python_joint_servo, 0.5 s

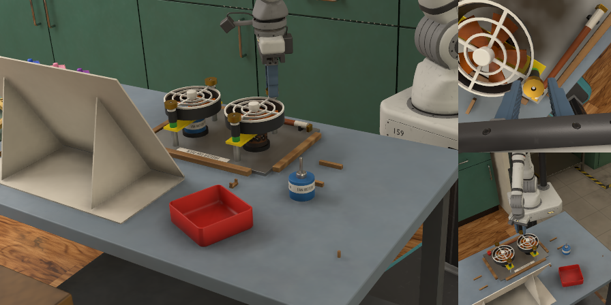R joints 24 10 118 0 51 -165, 447 -171 114, 1 0 -100, -63 -78 0, 34. Torso joints 433. Base. Camera 1481 894 699, -58 -68 -44, -74 67 -7
arm.servo_j([0.417, 0.182, 2.068, 0.003, 0.885, -2.884])
arm.gripper.move(0.034)
torso.move(0.433)
base.move(0.000, 0.000, 0.000)

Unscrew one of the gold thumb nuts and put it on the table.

arm.servo_j([0.413, 0.183, 2.067, -0.003, 0.884, -2.257])
